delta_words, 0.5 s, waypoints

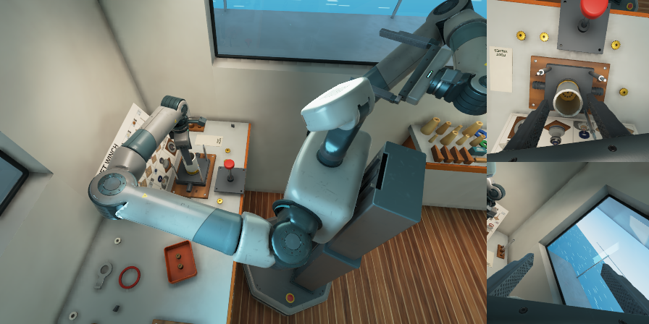R 345 377 607, -71 8 70, 48 -67 57, 128. L -230 801 590, 0 100 0, 15 0 -99, 72. Base. Camera 1783, 0 82 57, 100 0 0

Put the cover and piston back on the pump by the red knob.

R right 0 L right 98 up 36 near 25 cw 9 close 10 B500500500
